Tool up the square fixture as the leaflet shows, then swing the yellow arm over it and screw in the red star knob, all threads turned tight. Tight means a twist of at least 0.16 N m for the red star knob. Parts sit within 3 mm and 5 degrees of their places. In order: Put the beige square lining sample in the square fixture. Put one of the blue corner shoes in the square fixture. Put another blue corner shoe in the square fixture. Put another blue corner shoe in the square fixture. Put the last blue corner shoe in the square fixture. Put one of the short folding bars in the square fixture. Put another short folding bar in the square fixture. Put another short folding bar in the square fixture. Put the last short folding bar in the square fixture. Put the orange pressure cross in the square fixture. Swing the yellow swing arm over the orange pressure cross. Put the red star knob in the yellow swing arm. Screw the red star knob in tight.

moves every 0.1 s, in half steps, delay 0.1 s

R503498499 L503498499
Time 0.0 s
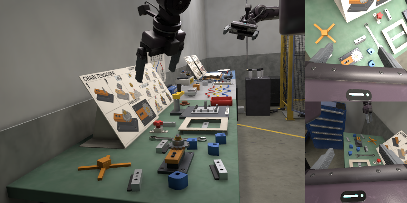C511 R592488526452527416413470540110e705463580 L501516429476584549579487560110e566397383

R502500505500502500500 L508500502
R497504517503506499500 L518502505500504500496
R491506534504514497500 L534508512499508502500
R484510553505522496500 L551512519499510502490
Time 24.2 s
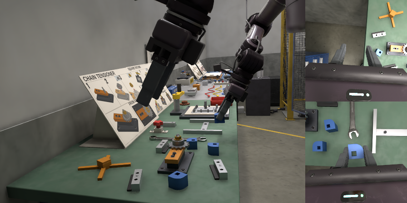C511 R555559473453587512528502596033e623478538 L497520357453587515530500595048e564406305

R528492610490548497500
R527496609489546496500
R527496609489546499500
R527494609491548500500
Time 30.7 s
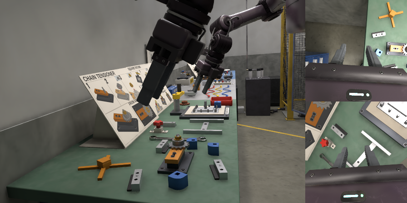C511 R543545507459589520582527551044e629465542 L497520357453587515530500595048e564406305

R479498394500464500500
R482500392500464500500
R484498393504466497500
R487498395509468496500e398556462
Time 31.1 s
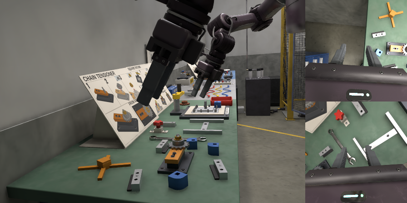C511 R539545486456589510567526569044e614476538 L497520357453587515530500595048e564406305

R491498408513474498500e390538455
R498500430513482498500e397512459
R502498444513486498500e392476463
R503498449513486498500e379436463
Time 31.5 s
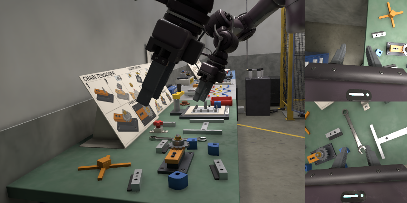C511 R537545467456589510554518582044e590479529 L497520357453587515530500595048e564406305

R505500446513486498500e367410442
R509502434516482500500e358400405
R512506424519480499500e365404368
R512522420516478500500e398430354
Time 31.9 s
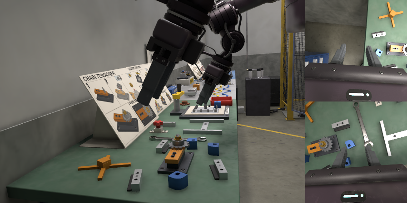C511 R538545454454588514542508590044e560458508 L497520357453587515530500595048e564406305

R513542418513478501500e432468364 Le497502501
R513556439507482499500e471518413
R511564460500488500500
R508562482498492499500
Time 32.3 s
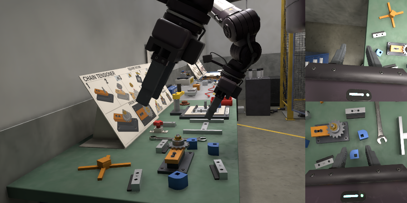C511 R540557437452586514528500596044e551459487 L497520357453587515530500595048e564406305

R504548493
R505534496
R504522497
R504510497
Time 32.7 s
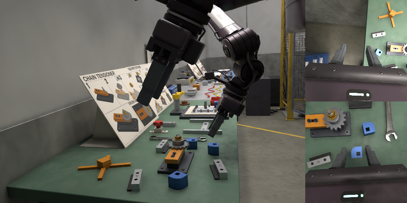C511 R540566436452587513527500596044e552464486 L497520357453587515530500595048e564406305

hold
hold
hold
hold
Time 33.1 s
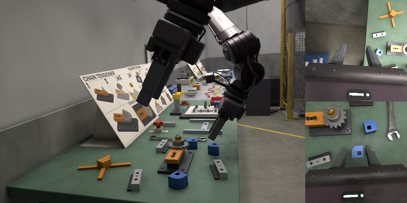C511 R540566436452587513526500596044e552465486 L497520357453587515530500595048e564406305

hold
hold
R503500502
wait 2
R503498502
hold
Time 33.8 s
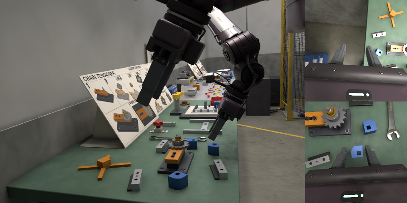C511 R540566436452587513526500596044e552465486 L497520357453587515530500595048e564406305

R502502501
R502508501
R503518502
R503528502
R503534502499500502500
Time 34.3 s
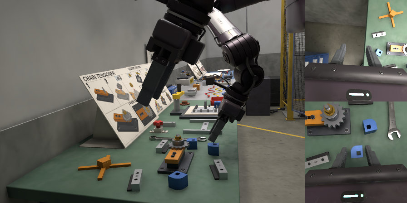C511 R540571436452587513526500596044e552467486 L497520357453587515530500595048e564406305

R503532502
R504526500
R504518500
R502508501e504508505
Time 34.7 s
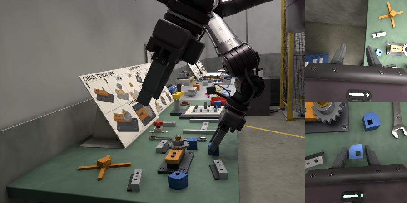C511 R541576437451586513526500596044e553470485 L497520357453587515530500595048e564406305

R502502501e504506505
Re502502505
R502500501500500500476
hold
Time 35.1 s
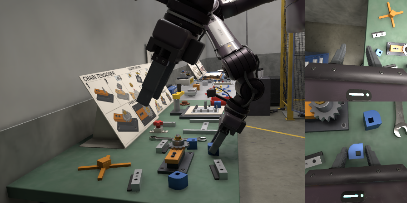C511 R541577437452587513526500596044e554471486 L497520357453587515530500595048e564406305

hold
hold
hold
hold
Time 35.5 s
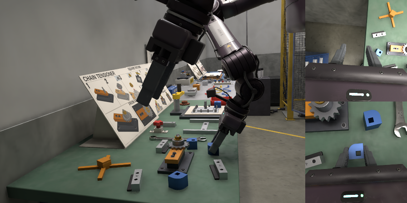C511 R541577436452587513526500596033e554471485 L497520357453587515530500595048e564406305

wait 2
R503488502
R503476502
R501458503
R502442508
R504434534
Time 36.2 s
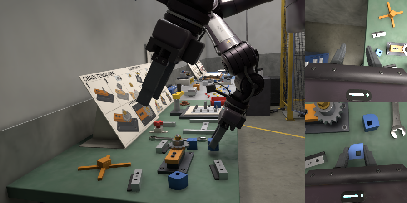C511 R541569437452587513526500596033e553467488 L497520357453587515530500595048e564406305

R505438562497500501500
R504458584494500499500e529428601
R506478597490498497500e558426619
R506488600489498496500e593446634
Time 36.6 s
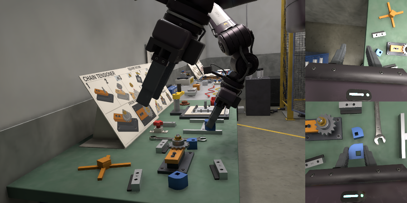C511 R541560451452587510526503596033e560453509 L497520357453587515530500595048e564406305

R506490600490500497500e620472635
R506492600497500498500e631494614
R506492601501500498500e635504591
R505494606508502498500e627512568
